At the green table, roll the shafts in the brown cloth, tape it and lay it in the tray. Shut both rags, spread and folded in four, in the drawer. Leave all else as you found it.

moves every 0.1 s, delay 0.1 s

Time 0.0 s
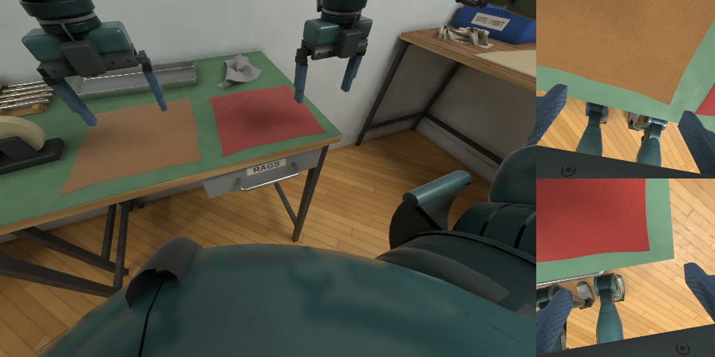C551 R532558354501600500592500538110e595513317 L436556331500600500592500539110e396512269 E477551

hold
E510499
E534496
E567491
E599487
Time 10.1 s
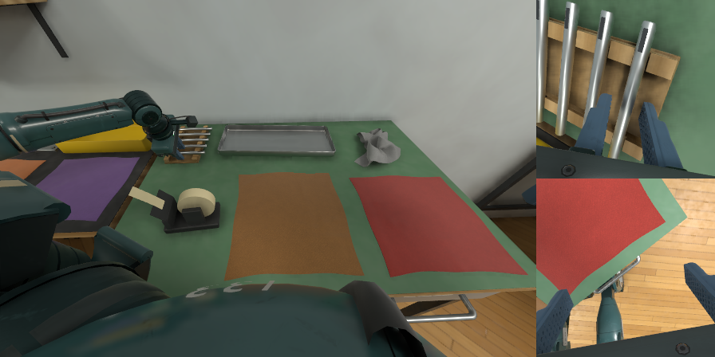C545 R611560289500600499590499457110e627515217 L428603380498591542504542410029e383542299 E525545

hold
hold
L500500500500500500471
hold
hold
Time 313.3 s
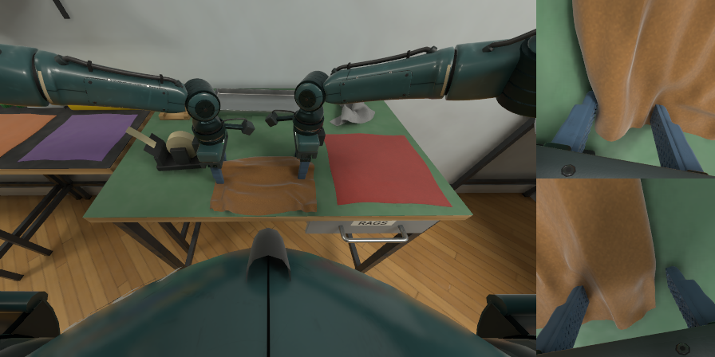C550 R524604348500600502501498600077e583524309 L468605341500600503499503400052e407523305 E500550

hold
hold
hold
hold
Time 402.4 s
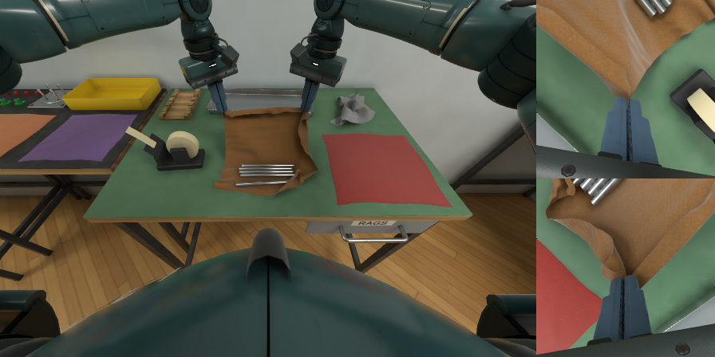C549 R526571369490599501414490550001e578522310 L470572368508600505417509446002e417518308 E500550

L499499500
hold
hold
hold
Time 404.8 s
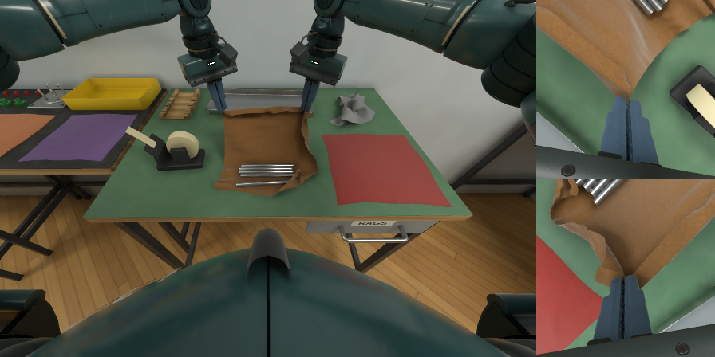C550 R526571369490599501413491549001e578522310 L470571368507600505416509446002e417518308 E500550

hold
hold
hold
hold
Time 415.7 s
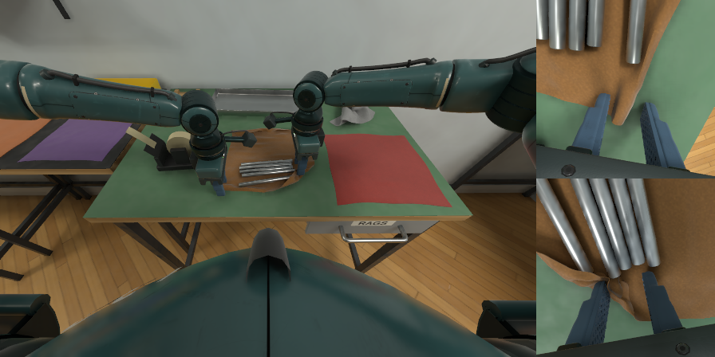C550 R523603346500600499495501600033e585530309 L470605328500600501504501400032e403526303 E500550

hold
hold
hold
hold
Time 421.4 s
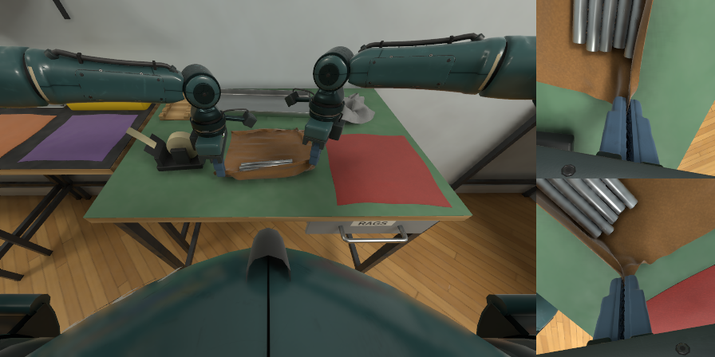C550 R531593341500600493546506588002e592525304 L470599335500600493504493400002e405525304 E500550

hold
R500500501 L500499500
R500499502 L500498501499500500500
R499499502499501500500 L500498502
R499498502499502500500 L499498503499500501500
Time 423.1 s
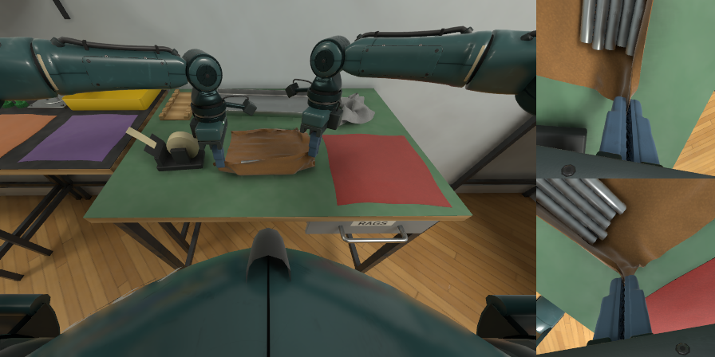C550 R530590346500599487553511584002e588525306 L470594339500599487504487401002e408525306 E500550

R500498502499501500500 L499498502
R500499501
L500499500
L500499500
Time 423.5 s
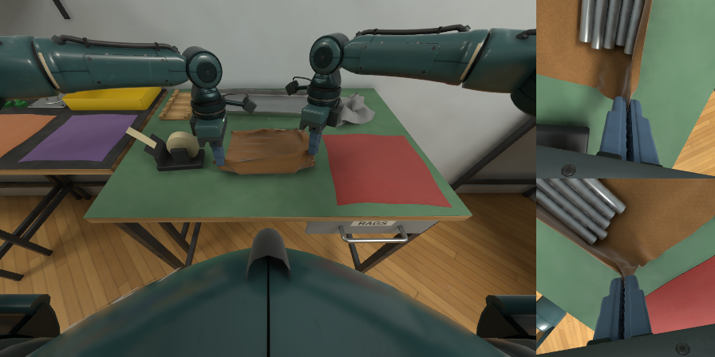C550 R530589346500599486554511584002e588525307 L470593339500599486504486401002e408525306 E500550

hold
hold
hold
hold
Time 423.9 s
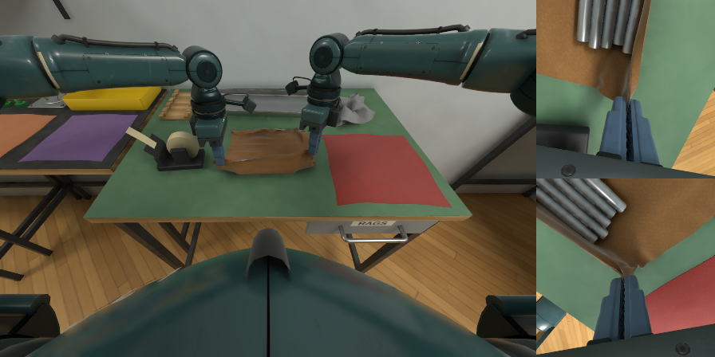C550 R530589346500599486554511584002e588525307 L470593339500599486504486401002e408525306 E500550

hold
hold
hold
hold
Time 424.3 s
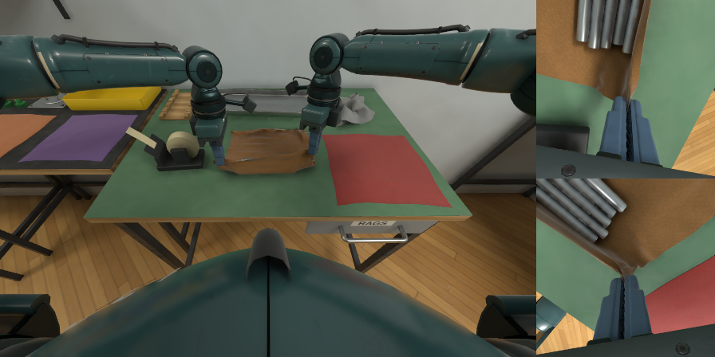C550 R530589346500599486554511584002e588525307 L470593339500599486504486401002e408525306 E500550

hold
hold
hold
R500500501 L500500501
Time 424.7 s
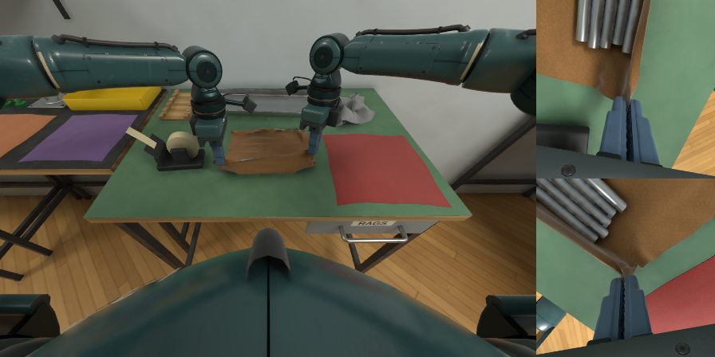C550 R530589346500599486554511584002e588525307 L470593339500599486504486401002e408525306 E500550

R500501502 L500501502
R499503504499501500500 L500502503
R499504506498501500500 L500503505501500500500
R500505506 L499503506502500500500
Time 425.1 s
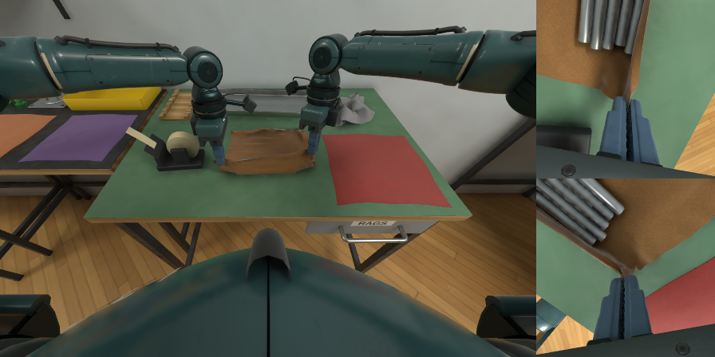C550 R530590348500599485555513583002e586526308 L470594341500599487504487401002e409525306 E500550

R500505506499500500500 L499503506502500500500
R500505507499500500500e494501502 L500503505502500500500
R500505507 L500504505502500500500e503498501
R500505506499500500500 L499504505502500500500
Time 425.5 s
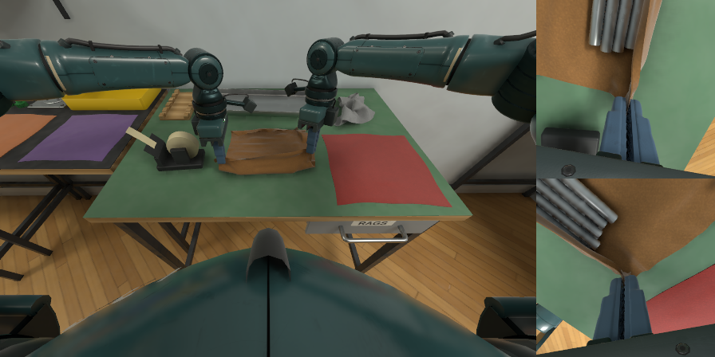C550 R530592351500599483554514583002e584527309 L470595343500599490504490401002e410525307 E500550

R499506505 L500504505502500500500
R499507505 L500505504502500500500
R500508505 L500505504
R500508504 L500506504501500500500
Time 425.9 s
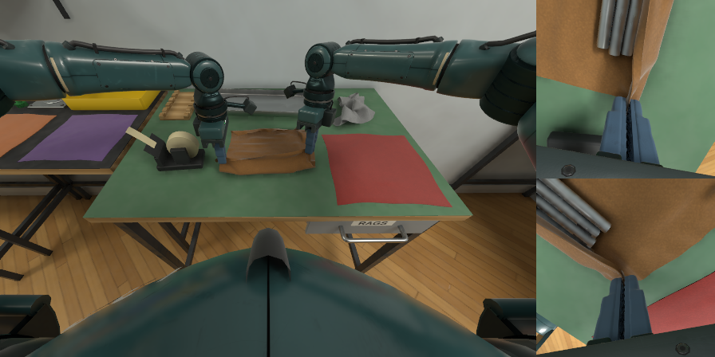C550 R530595353500598482554515583002e582529310 L469597345500600492504492400002e410526307 E500550

R499508504 L500506504502500500500
R499508504 L500506503
R500508503 L500506503501500500500
R500507503 L500506503502500500500
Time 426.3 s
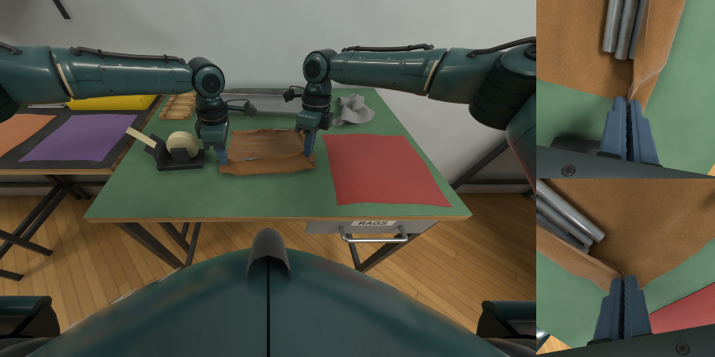C550 R530599355500598483554515583002e580531311 L470600347500600494504494400002e410527307 E500550

R500507503 L500505503
R499505502 L500504502
R500504501 L500503501
R500502501
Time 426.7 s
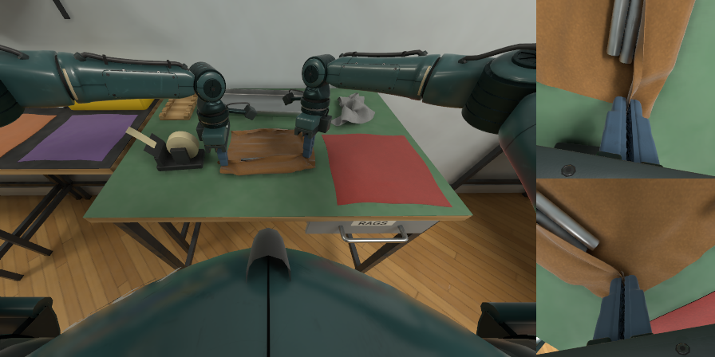C550 R530601356500598483554515583002e579532311 L470602347500600496504496400002e410528308 E500550

hold
hold
hold
hold
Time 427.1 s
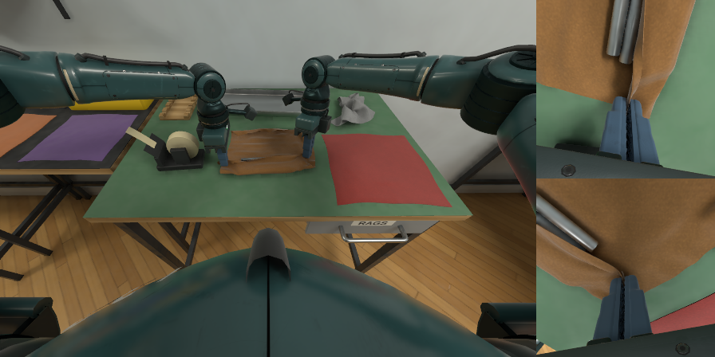C550 R530601356500598483554515583002e579533311 L469602347500600496504496400002e410528308 E500550

hold
hold
R500500500500500500516 L500500501501500500516
hold
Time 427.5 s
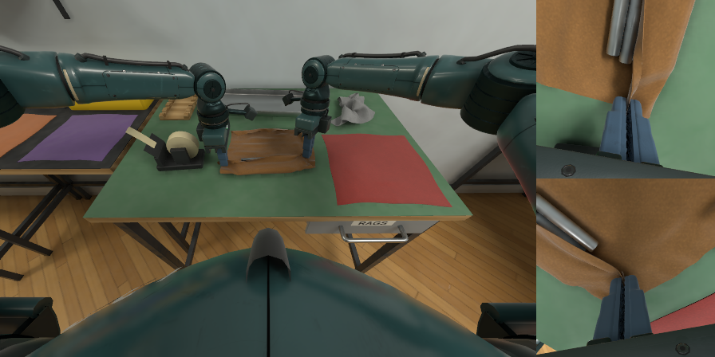C550 R530601356500598483554515583002e579533311 L470602348500600496504496400009e410528308 E500550

L500500500
hold
hold
hold
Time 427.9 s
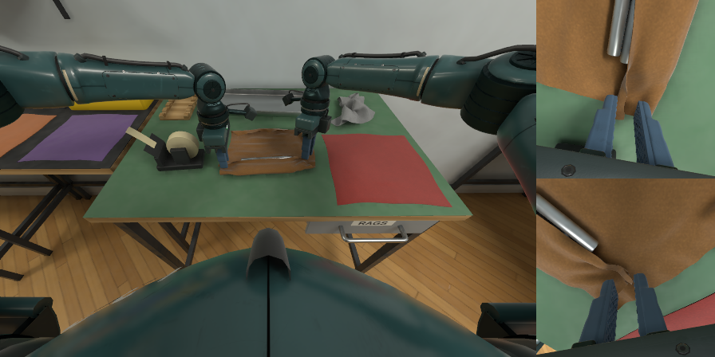C550 R530601356500599483554515583018e579533311 L470602348500600497504497400018e410528307 E500550

R500496500 L500496500
R500491500502499501500 L500491501
R500483502504497501503 L500483502502500500500
R500478504506496500512e505484496 L501478505504500500512
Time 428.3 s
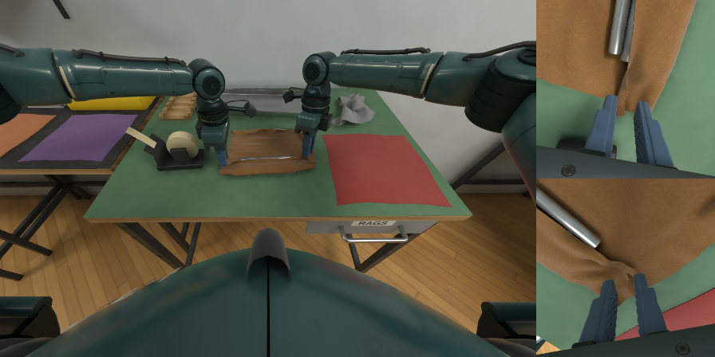C550 R530597356499599485553513584021e581531310 L469598348500600498504498400018e410526307 E500550

R500479508508492500500e503485497 L503479510505500500500
R499484512509488500511e502489497 L504483515505500500521
R499487515510486500500e501492498 L505486520506500500500
R498488516510485500512e501493498 L505487522507500500513
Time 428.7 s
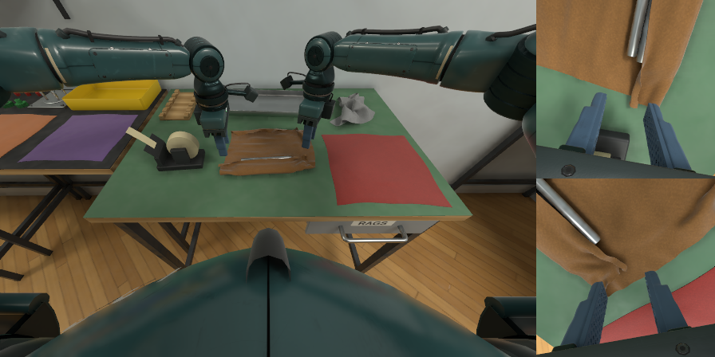C550 R530589361501600499539501592041e582525309 L471590354500600506504506400041e412523307 E500550

R498490517510485500500e500495499 L505489523507500500500
R498492519510485500505 L505492524507500500505
R497496521511485499500 L504496525509500500500
R497499522511486498504 L504500525510500500504e508498503
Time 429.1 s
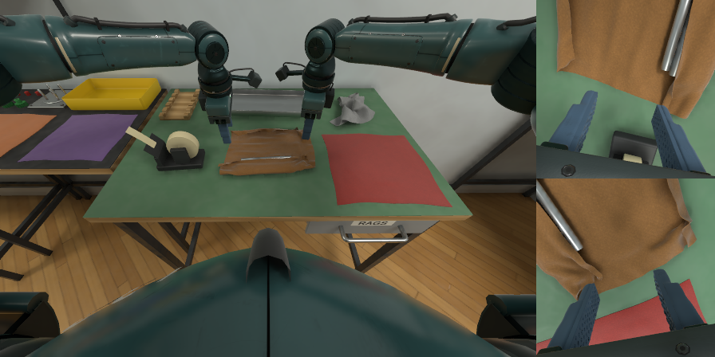C550 R529586369500599514517486598054e582524309 L473587365500599517504517402055e415522308 E500550

R496502522511487497500 L503502525509500500500
R497502521510488497500 L503502523509500500500
R498502516508491498500 L502502517507500500500
R499501510505494499500 L501501511504500500500
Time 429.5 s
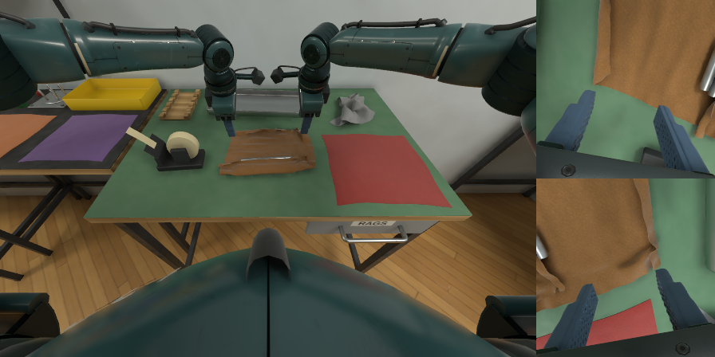C550 R527587377501596528499472596058e580525310 L474588374500596529504529404059e418523310 E500550

R499501504503497500500 L501500505502500500500
hold
hold
L500500500
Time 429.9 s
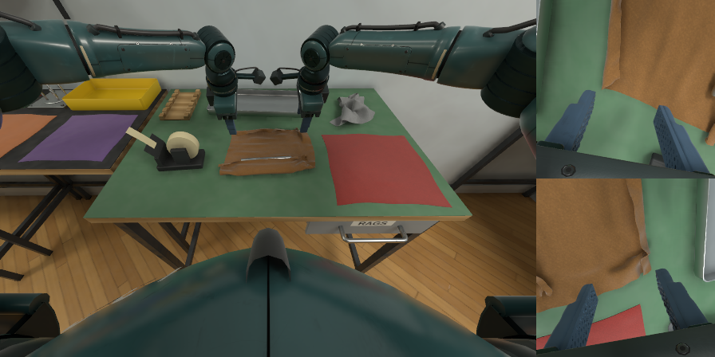C550 R527587379500595531496469595058e580525310 L475588375500595530504530405059e419523310 E500550

R500500501 L500501501
R500501503501500500500 L499502503501500500500
R500503505502500500500 L498503505502500500500
R500505509504500499500 L497504510504500500500
R499506513506500499500 L496506515506500500500
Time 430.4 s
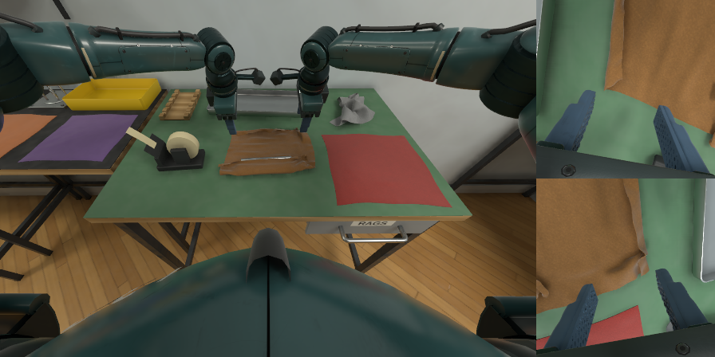C550 R527588380500594533496467594058e580526310 L474589377500595533504533406059e419524310 E500550

R499507515507500500500 L495507517508500500500
R499507514507500500500 L495507516507500499500
R499506511505500500500 L496505512505500499500
R499504507503500500500e496499501 L498503508504500500500
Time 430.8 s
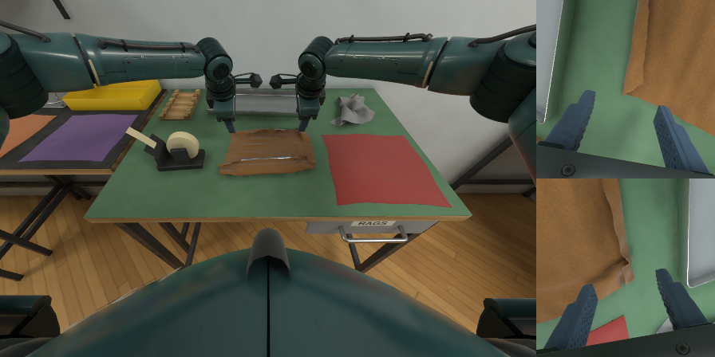C550 R527591386501591542496458591058e578528311 L472592384501591542504542409059e418526310 E500550

R500501504502500500500 L499501504e502497500
hold
hold
hold
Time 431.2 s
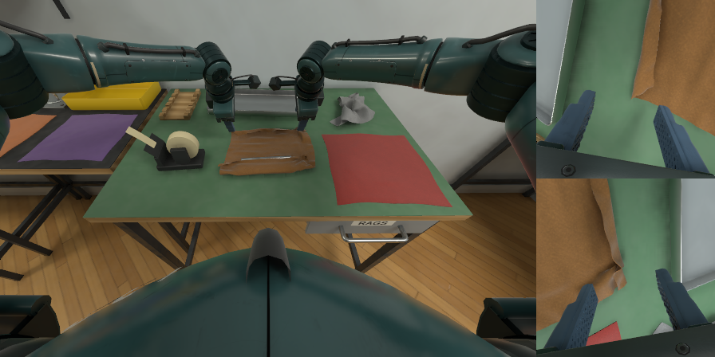C550 R527591388501590544496456590058e577527311 L472592385501590544504544410059e419525310 E500550

R502502500500500500497 L501502500500499500497
R504504500500499500486 L502505499500498499486
R506508501500498499500 L503509498500498499500
R508510502500498498489 L503512498499498499488
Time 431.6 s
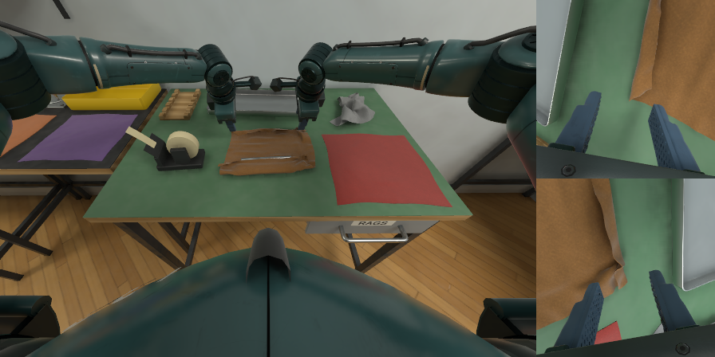C550 R528593388501590544494456590044e578528311 L472594385500590544506544410045e419526311 E500550

R508512503500498499500 L504514498499498499500
R507513502500498499500 L503514499500497499500
R504514501 L502514499
R501514501 L501512500
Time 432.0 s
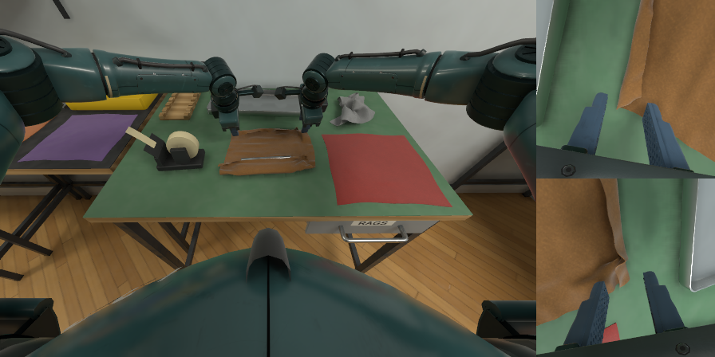C550 R531598389501590544491457590035e579531311 L474600384500590544510543410036e421529312 E500550

R500510501 L500508501
R500507500 L500505501
L500503500
hold
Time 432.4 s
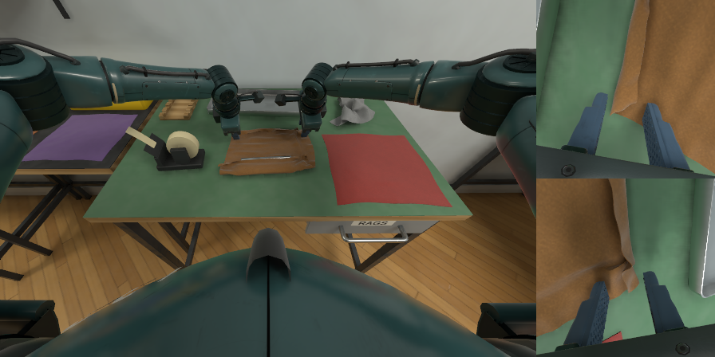C549 R531601389501590544491456590035e579533311 L474603384500590544510543410036e421531312 E500550

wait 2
R500502501500500500496 L500500501500500500495
R499502502500500500489 L500501502500500500488
R499503503 L500501503
R500502504500499501492 L500501503500501500491
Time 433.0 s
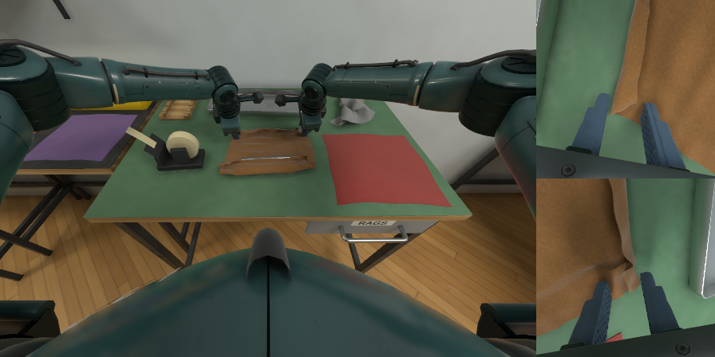C550 R531602389501590544491457590024e578534311 L474603385500590544510543410024e421531312 E500550

R500502503 L500501503
R500502504500500500494 L500502504500500499493
R499503504 L499502504
R499502503501500500496 L499502503500500500496
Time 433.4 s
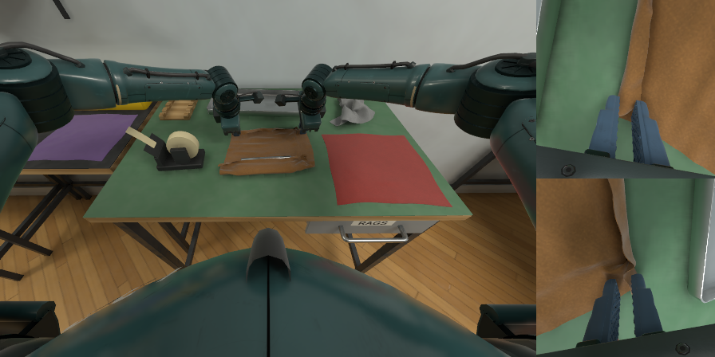C550 R531603391500590544491457590011e577535312 L474603386501590544510543410011e422532312 E500550

R500503503 L500502503
R500502503500500500495 L500502504500500500495
R500503503 L500501504
R500503502 L500501503
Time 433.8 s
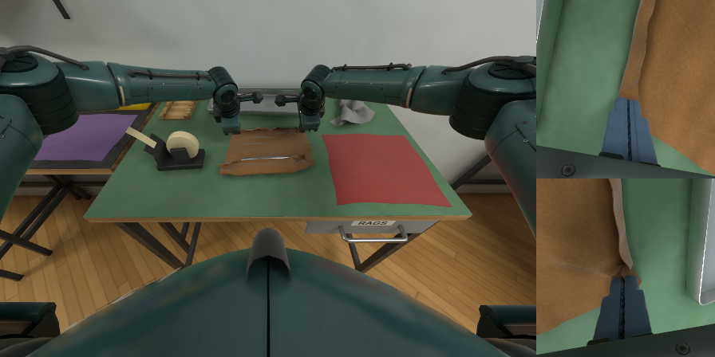C549 R531603392500590544491456589001e577536312 L474604388501590544510543410000e423533313 E500550

hold
R500503501
hold
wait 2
L500499500500500500510
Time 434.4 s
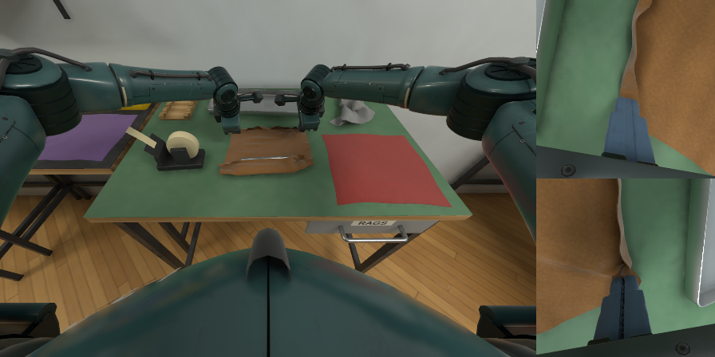C549 R531603392500590544491456589001e577536312 L474604388501590544510543410000e423533313 E500550

R500502501 L501498499500500500513
L501497497
R500501500 L501496496500500501514
R500500500 L501495495
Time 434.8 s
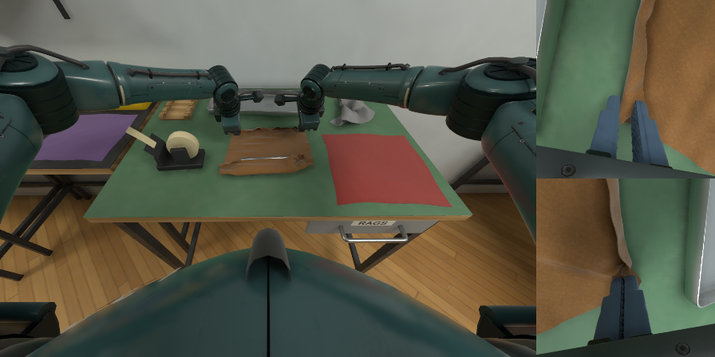C549 R531603392500590544490456589001e577536312 L474603387500590544509544410022e422532313 E500550

L501497495500500500511
R501499501 L500499495
L501501495500500500504e499495499
L501501496
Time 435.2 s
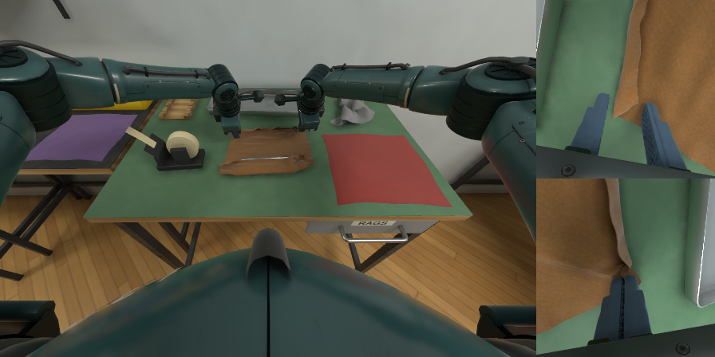C550 R531603392500590544490456590001e577536312 L474602385500590544509544411036e421531312 E500550

L501501497
hold
hold
L500500500
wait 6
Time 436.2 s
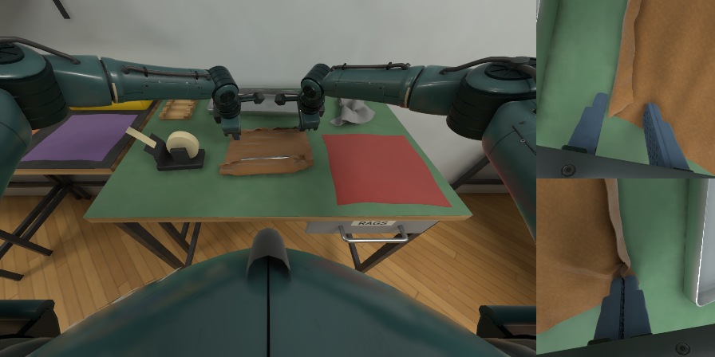C550 R531603393500590544490456589001e576536312 L474602384500590544509544410036e421530312 E500550

L500501500
L500502500
L500502500
L500500500
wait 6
L501499500
L502498500
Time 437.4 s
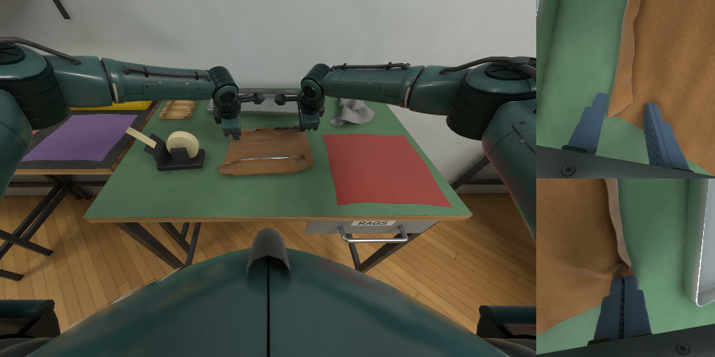C550 R531603393500590544490456589001e577536312 L474603384500590544509544410036e421530312 E500550

L505496500
L507495501
L508496501
L509498501
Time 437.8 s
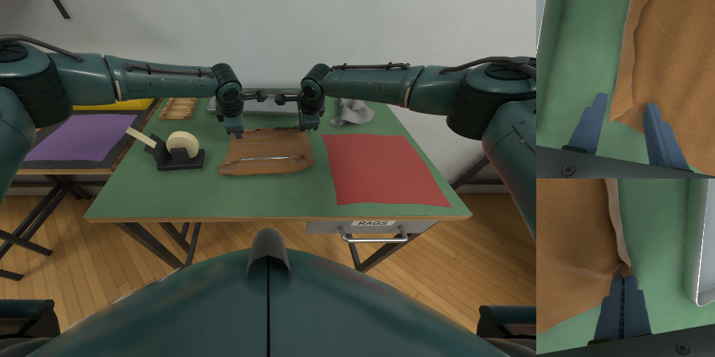C550 R531603393500590544490456589001e576536312 L477601384500590544509544411036e423530312 E500550

L510499501
L510500502
L508502502
L507505501
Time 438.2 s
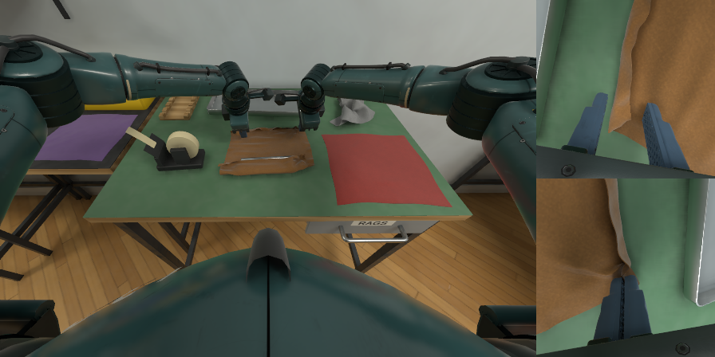C550 R531603393500590544490456589001e576536312 L481601385500590544509543410036e427531313 E500550

L505505501
L503503501
hold
L500501500
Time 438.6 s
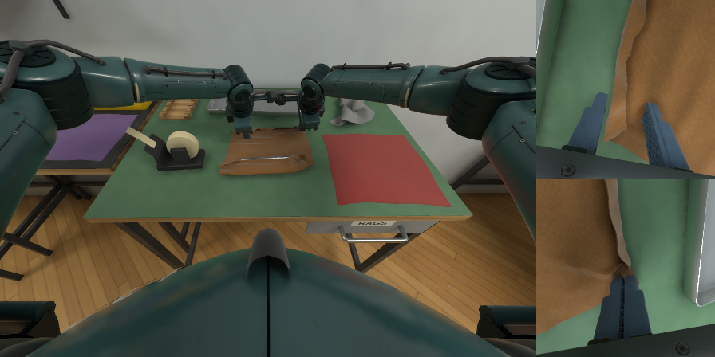C550 R531603393500590544490456589001e576536312 L483602385500590544509544410036e428532314 E500550

hold
hold
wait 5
L500500501500500500495
L500501502500500500488
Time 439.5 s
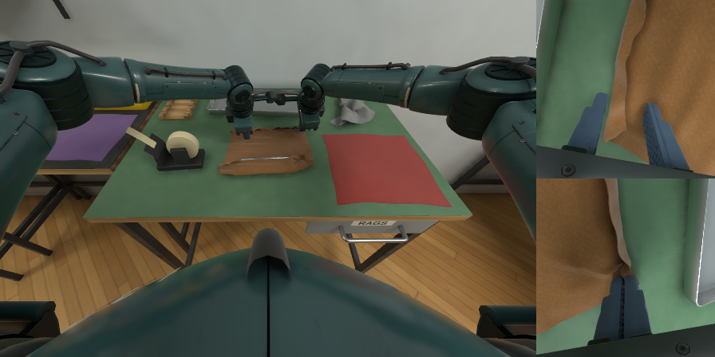C550 R531603393500590544490456589001e576536312 L482603386500590544509544411035e428532314 E500550

L500502503
L500502504500500500492
L500501504
L500501503500500500493
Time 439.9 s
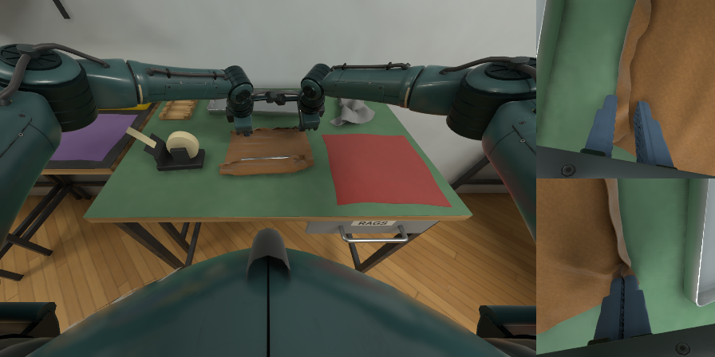C550 R531603393500590544490456589001e576536312 L483603387500590544509544410018e429533314 E500550

L500501504
L500502504501500499496
L500502503
L499501503500500500495
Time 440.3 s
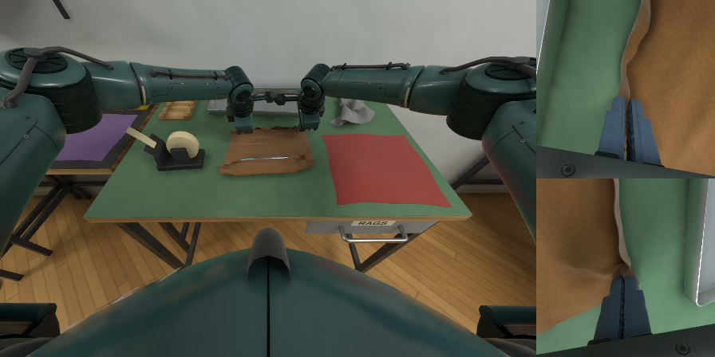C550 R531603393500590544490456589001e576536312 L482604388501590544510544411005e430534314 E500550

L500501503
L500502503
hold
hold
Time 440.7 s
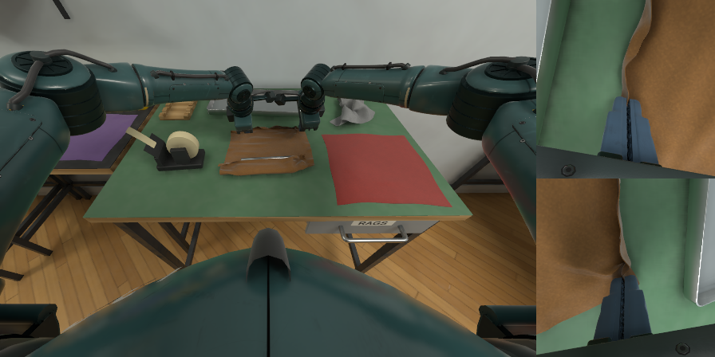C550 R531603393500590544490456589001e576536312 L482605390501590544510544411001e431535314 E500550

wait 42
R500498500 L500498500499500500500
R500496499499500500500 L500496499
R500493498497500500500 L500492498498500500500
R500491497496500500500 L500489498496500500500
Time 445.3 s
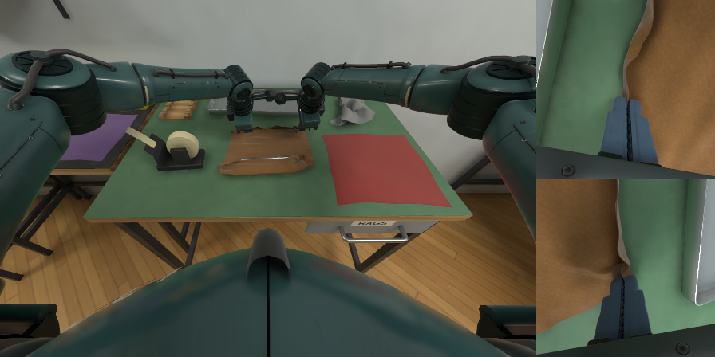C550 R531602392500590543490457590001e576535312 L482603389501590543510543410001e431534314 E500550

R499487495495500500500 L500485496494500500500
R499484493494500500500 L501482493494501501500
R499481491493500500500 L500479491494501501500e501486498
R500479490493500500500 L500478489493500500500
